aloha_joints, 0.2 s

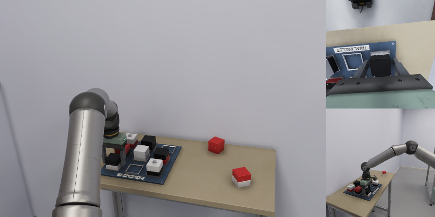R joints -18 53 1 67 -1 60 20, 661 213 38, 0 0 -100, 1 100 0, 70. Torso joints 463. Base. Camera -368 -335 775, 87 28 -41, 29 -96 -4
[-0.323, 0.929, 0.014, 1.172, -0.015, 1.042, 0.348, 0.63, 0.463, 0.000, 0.000, 0.000]

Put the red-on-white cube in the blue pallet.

[-0.320, 0.881, 0.016, 1.171, -0.021, 1.083, 0.332, 0.63, 0.463, 0.000, 0.000, 0.000]
